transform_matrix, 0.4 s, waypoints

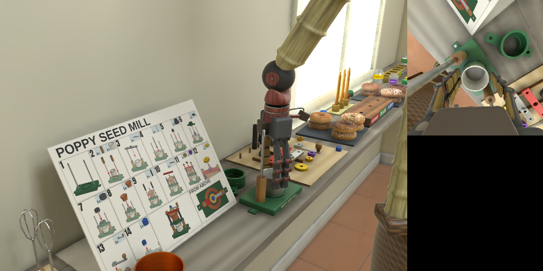R 265 401 71, 0 0 -100, 94 34 0, 77. Base. Camera -708 540 564, 93 5 -36, 5 -100 -1
matrix: -0.336 0.942 -0.005 0.265 0.942 0.336 -0.001 0.401 0.001 -0.005 -1.000 0.071; gripper: 0.077
base: 0.000 0.000 0.000

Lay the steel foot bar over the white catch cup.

matrix: -0.336 0.942 -0.006 0.264 0.942 0.336 0.001 0.401 0.002 -0.005 -1.000 0.085; gripper: 0.076
